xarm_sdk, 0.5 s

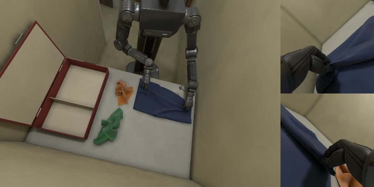R 412 -42 49, 46 -7 -89, 88 -13 47, 0, tips 15 33 104, 19 46 105, 7 43 106, -10 39 102, -23 40 92. L 572 264 40, 36 -6 -93, -92 13 -37, 1, tips 12 -29 105, 18 -42 105, 2 -43 107, -10 -38 102, -23 -40 92. Base. Camera 857 -193 1097, -35 9 -93, 0 99 10
right.set_servo_cartesian([411.6, -41.6, 49.3, 152.3, 0.4, 81.6])
right.set_gripper_position(0)
right.move_thumb(14.8, 32.7, 104.2)
right.move_index(18.9, 46.4, 105.3)
right.move_middle(6.7, 43.3, 105.7)
right.move_ring(-10.5, 38.7, 101.7)
right.move_little(-22.7, 40.2, 92.2)
left.set_servo_cartesian([571.6, 263.7, 39.8, -158.4, -0.1, -98.4])
left.set_gripper_position(8)
left.move_thumb(11.8, -28.8, 105.0)
left.move_index(18.3, -41.7, 105.3)
left.move_middle(1.8, -42.5, 106.6)
left.move_ring(-10.4, -38.4, 101.9)
left.move_little(-23.5, -39.8, 91.9)
base.move(0.0, 0.0, 0.0)

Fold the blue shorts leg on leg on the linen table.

right.set_servo_cartesian([403.5, -39.5, 37.5, 152.4, 0.4, 81.6])
right.move_thumb(17.9, 67.0, 84.2)
right.move_index(16.0, 27.7, 96.0)
right.move_middle(4.1, 32.0, 99.6)
right.move_ring(-10.4, 38.9, 102.1)
right.move_little(-23.1, 40.2, 92.0)
left.set_servo_cartesian([570.2, 263.5, 34.5, -157.8, -0.2, -98.5])
left.set_gripper_position(0)
left.move_thumb(18.0, -67.4, 83.1)
left.move_index(14.6, -20.3, 93.2)
left.move_middle(4.7, -29.9, 99.6)
left.move_ring(-10.4, -39.0, 101.8)
left.move_little(-23.4, -40.5, 91.8)
